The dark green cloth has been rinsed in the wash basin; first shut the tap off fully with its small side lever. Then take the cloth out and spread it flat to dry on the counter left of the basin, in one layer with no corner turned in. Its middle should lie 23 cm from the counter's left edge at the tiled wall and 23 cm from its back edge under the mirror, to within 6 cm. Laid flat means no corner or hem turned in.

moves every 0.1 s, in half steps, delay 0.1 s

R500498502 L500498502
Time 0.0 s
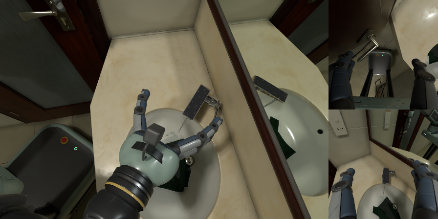C569 R511579279546537581588490454126t500425646i512574647m488574647e458561232 L421590365500600500584500445126t500575645i512426647m488426647e401537351

hold
hold
hold
R498498500
hold
L498500500
hold
hold
hold
R500498502
hold
hold
hold
hold
hold
hold
L500498502
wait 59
R511516506500508508500 L525514481504512491500t500498500i500503500m500503500
R522534511499516514500 L550528460508524483500t500497501i500503501m500503501
R533550515500522520500 L572540440513534476500t500487504i500510503m500510503
R537556516499524524500 L582544434514538474500t500491500i500509500m500509500
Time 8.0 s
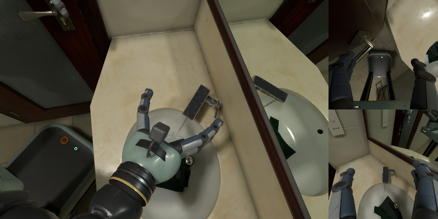C569 R513583280548539578586494450126t500425646i512574647m488574647e459562233 L425592361505600502580497440126t500573646i512428647m488428647e402538348

R539558517499524524500 L584546432514538472500t500491499i500510499m500510499
R539558517499524524500 L584546434514540472500t500495497i500507498m500507498
R539558519499524524500 L582546434514540472500t500494499i500507499m500507499
R537558518499524524500 L582546434514540472500t500494499i500508499m500508499
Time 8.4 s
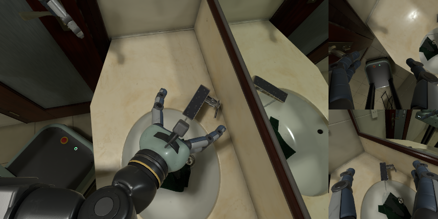C569 R520592282552546572579505439126t500425646i512574647m488574647e462566238 L439600351520598508564493424104t500561646i512440647m488440647e405545337

R537558518498526526500 L582546434515538470500t500493500i500504500m500504500
R539558517499526524500 L584546434515538470500t500493500i500505500m500505500
R539556517499526524500 L584546434515538470500t500493500i500506500m500506500
R539556517499524524500 L583546436514538472500t500493500i500511500m500511500
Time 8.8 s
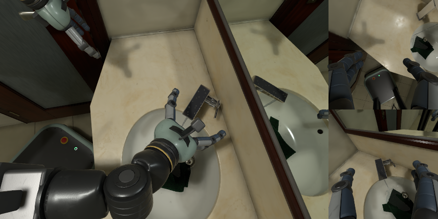C569 R526602284555554564569515429126t500425646i512574647m488574647e467570244 L453607340537593509545491411089t500553646i512447647m488447647e407554327

R539558519499524524500 L582546436514540472500t500493500i500505500m500505500
R539558519497524524500 L582546436514540472500t500493500i500510500m500510500
R539558519497524524500 L582546436514540472500t500494500i500505500m500505500
R539556517498526526500 L583548436514538472500t500494500i500510500m500510500
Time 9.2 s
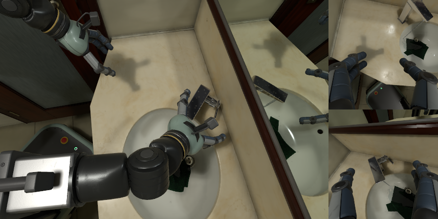C569 R532612287555562556556523420126t500425646i512574647m488574647e473574249 L467614329551585507524493403072t500545646i512456647m488456647e411564319

R539556517498526526500 L583548436512538472500t500493500i500505500m500505500
R537554516499524524500 L579544439512536472500t500495500i500505500m500505500
R528540512499516516500 L557532455509528479500t500496500i500505500m500505500
Lt500495500
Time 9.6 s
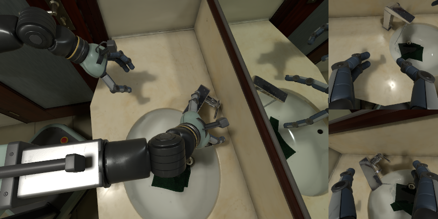C569 R539621289553569549541529414126t500425646i512574647m488574647e481578255 L480622319564577500503498400058t500539646i512463647m488463647e416574314

R505506505499504504500 Lt500493499i500505499m500505499
Lt500497500i500502500m500502500
R498498502 Lt500492498i500507499m500507499
Lt500501500i500499500m500499500
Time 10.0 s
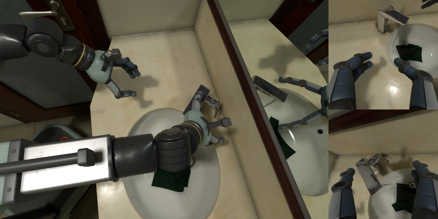C569 R540623290552571547538530413126t500425646i512574647m488574647e483579257 L483623317567574498498500400048t500533645i512468646m488468646e417578312

hold
Li500497501m500497501
R498494502 L497496503
hold
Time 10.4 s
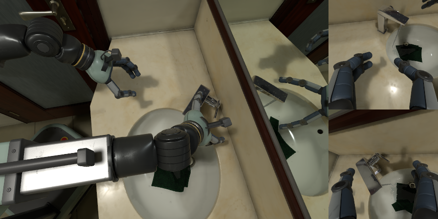C569 R540623290552571547538530413126t500425646i512574647m488574647e483579257 L483623317567574498498500400049t500534645i512467646m488467646e417578312

hold
hold
hold
hold
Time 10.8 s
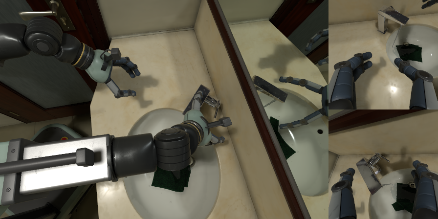C569 R540623290552571547538530413126t500425646i512574647m488574647e483579257 L483623317567574498498500400050t500534645i512467647m488467647e417577313

R514504528
R531512556
R544518579
R549522586
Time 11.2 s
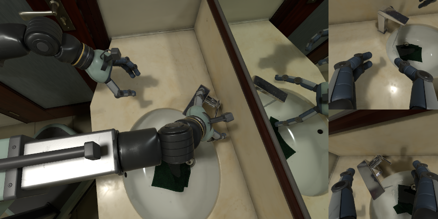C569 R543624294552571547538530413126t500425646i512574647m488574647e485579260 L483623317567574498498500400050t500534645i512467647m488467647e417577313

R542526579
R536530571
R522532558
R510530547
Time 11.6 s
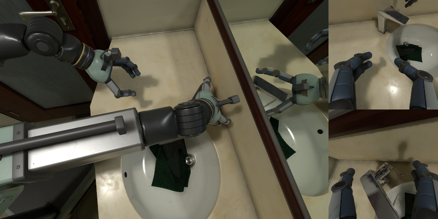C569 R550628306552571547538530412126t500425646i512574647m488574647e493583270 L483623317567574498498500400050t500534645i512467647m488467647e417577313

R496526536
R488520526
R481510520
R477504520
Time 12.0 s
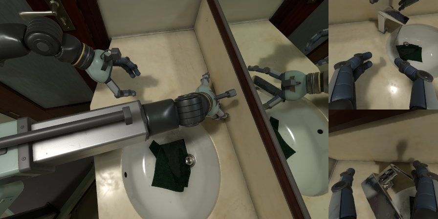C569 R550633312552571547538530412126t500425646i512574647m488574647e494587276 L483623317567574498498500400050t500534645i512467647m488467647e417577313

R473500519
R474500517
R479498512m500497501
Rm500496502
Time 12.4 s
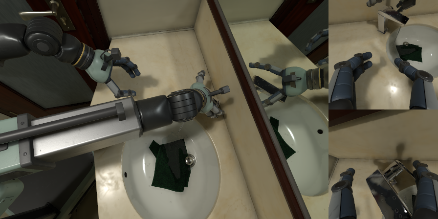C569 R546633314552571547538529412126t500425646i512574647m488577645e491587278 L483623317567574498498500400050t500534645i512467647m488467647e417577313

R495498505m500495502
Rm500494502
Rm500493503
Rm500493503
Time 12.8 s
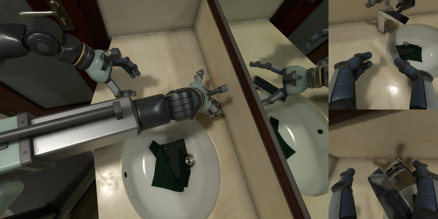C569 R546633315552571547538529412126t500425646i512574647m488577645e490587278 L483623317567574498498500400050t500534645i512467647m488467647e417577313

Rm500492503
Rm500491503
hold
Rm500490504
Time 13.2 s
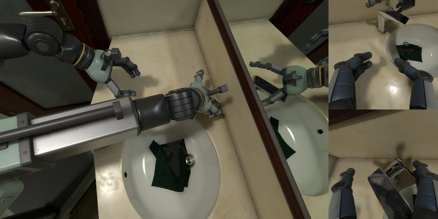C569 R546633315552571547538529412126t500425646i512574647m488577645e490587278 L483623317567574498498500400050t500534645i512467647m488467647e417577313

hold
Rm500490504
Rm500489504
hold
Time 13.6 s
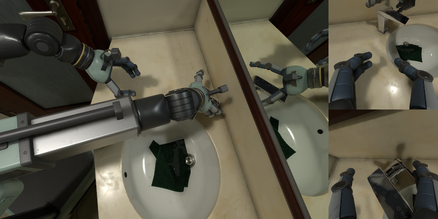C569 R546633315553571547538529412126t500425646i512574647m488576646e490587278 L483623317567574498498500400050t500534645i512467647m488467647e417577313

Rm500488504
hold
hold
Rm500488505
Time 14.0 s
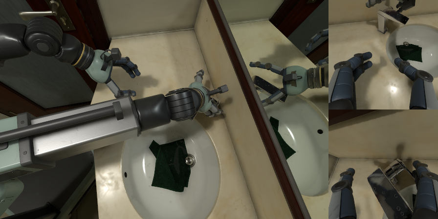C569 R546633315553571547538529412126t500425646i512574647m488576646e490587278 L483623317567574498498500400050t500534645i512467647m488467647e417577313

Rm500488505
Rm500487505
hold
hold
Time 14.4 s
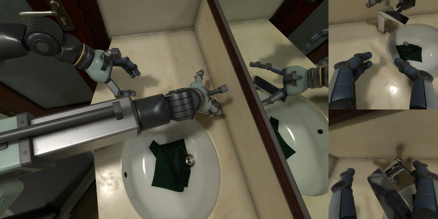C569 R546633315553571547538529412126t500425646i512574647m488575646e490587278 L483623317567574498498500400050t500534645i512467647m488467647e417577313

Rm500486504
hold
hold
hold
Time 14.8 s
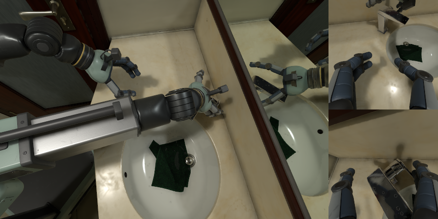C569 R546633315553571546538529412126t500425646i512574647m488575646e490587278 L483623317567574498498500400050t500534645i512467647m488467647e417577313

hold
hold
R491484486t500504500i500496500m500492503 L505510487500502502500
R488468463t500510500i500490500m500497501 L511522470501504504500
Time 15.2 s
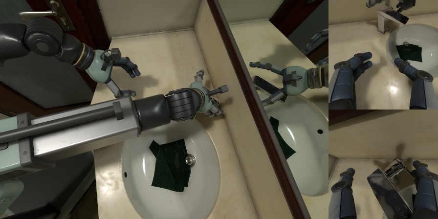C569 R546633314553571547538529412126t500425646i512574647m488574646e490587278 L483623317567574498498500400050t500534645i512467647m488467647e417577313

R478456434t500506502i500496501m500494502 L514534456501508506500
R468454411t500514504i500490503m500488503 L515536450501508506500
R455458396t500523504i500484504m500480503 L515540450501508506500
R446466390t500499498i500498499m500500498 L515540450501508506500
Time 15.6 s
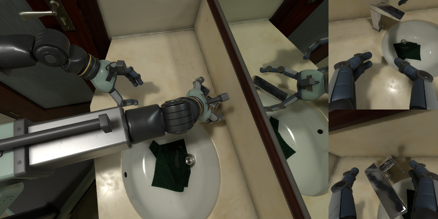C569 R542627305552571547538530413111t500437648i512565649m488565649e487583271 L485628311564576496494500400050t500534645i512467647m488467647e420580309

R444474392500494498500t500500496i500496497m500498496 L517540450501508506500
R445482396499486496500t500497496i500499497m500499497 L516538452501508506500
R453494408500474492500t500505498i500494498m500493498 L517540450501508506500
R456502419499464487500t500509499i500492499m500490499 L515540450501508506500t500499501i500501500m500501500
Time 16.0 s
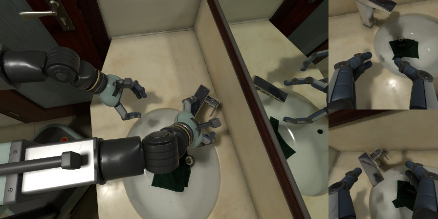C569 R533624287551570549542529414098t500442646i512557647m488558647e478580256 L488635302561579494490500401050t500534645i512467647m488467647e425585304

R460512428499458485500t500505500i500496500m500496500 L515538450501508506500
R463516433499454485500t500501500i500497500m500496500 L516540452501508506500t500499500
R467518435499452484500t500501500 L516540454501508506500
R467518437499452484500t500504500i500492500m500492500 L516542454501510506500
